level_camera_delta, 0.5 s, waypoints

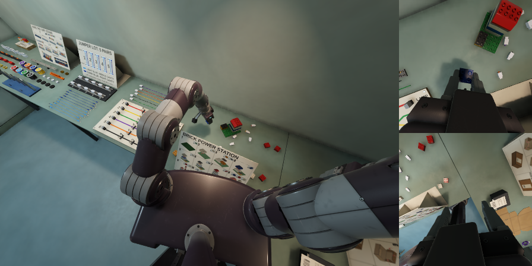R 470 520 89, 1 100 0, 75 -1 -66, 74. L 60 779 548, 22 96 14, 55 0 -84, 30. Base. Head 12 60. Camera 925, 0 87 50, 100 0 0

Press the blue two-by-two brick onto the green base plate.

R500500500 L654510474511523480470 B500500500
